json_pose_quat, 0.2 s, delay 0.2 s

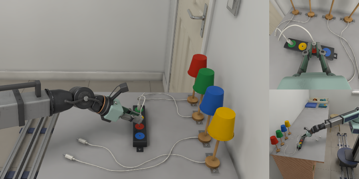R 788 397 73, 79 24 -56, 29 -96 0, 13. Camera 779 -328 692, 0 83 -56, 100 1 1
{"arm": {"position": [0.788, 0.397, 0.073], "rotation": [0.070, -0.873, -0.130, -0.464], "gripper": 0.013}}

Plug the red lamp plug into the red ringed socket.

{"arm": {"position": [0.787, 0.397, 0.071], "rotation": [0.069, -0.870, -0.123, -0.473], "gripper": 0.000}}
